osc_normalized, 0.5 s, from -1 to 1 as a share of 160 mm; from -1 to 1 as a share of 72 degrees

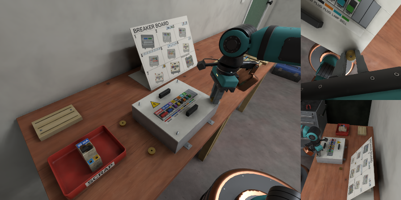R 445 -147 85, 0 0 -100, 44 -90 0, 23. Base. Camera 488 373 460, 31 -69 -66, -90 -43 3

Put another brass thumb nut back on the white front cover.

[0.000, -0.002, 0.000, -0.001, 0.000, -0.075, 0.31, 0.000, 0.000, 0.000]
